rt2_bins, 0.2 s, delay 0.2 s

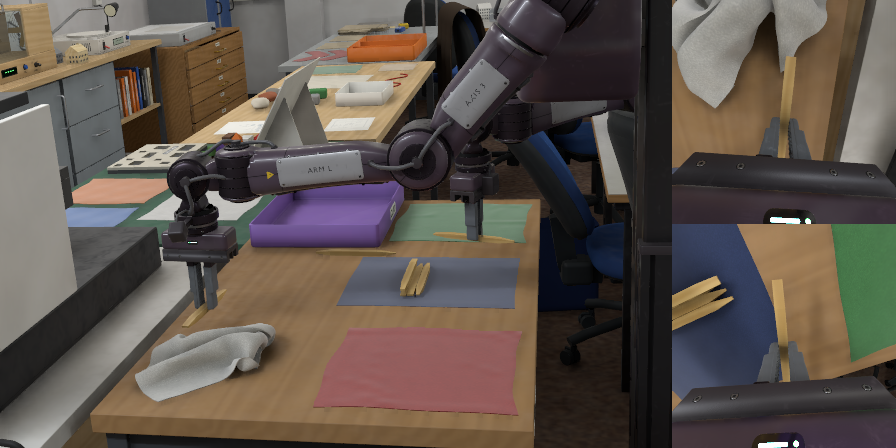R 221 -142 53, 0 0 -100, -31 -95 0, 11. L 629 222 55, 0 0 -100, 100 -9 0, 11. Base. Camera 94 1630 618, 21 -93 -29, -98 -20 -7

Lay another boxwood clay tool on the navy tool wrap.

0 136 138 129 128 128 102 235 111 128 130 128 128 131 235 128 128 128
